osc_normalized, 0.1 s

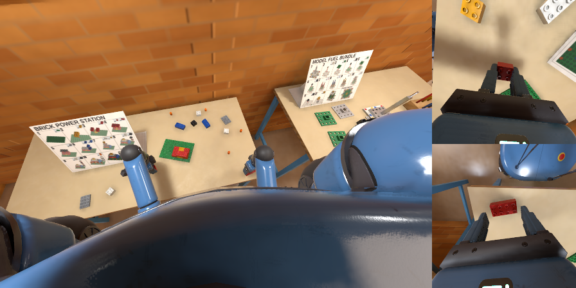R 263 -253 797, 0 0 -100, -21 98 0, 71. L 382 278 801, 0 1 -100, 95 32 0, 30. Base. Camera 90 -13 1571, 43 -9 -90, -22 -98 0

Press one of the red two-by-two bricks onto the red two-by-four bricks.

[0.000, 0.000, 0.000, 0.000, 0.000, 0.000, -0.50, 0.077, -0.113, 0.027, -0.002, 0.001, -0.178, 0.97, 0.000, 0.000, 0.000]
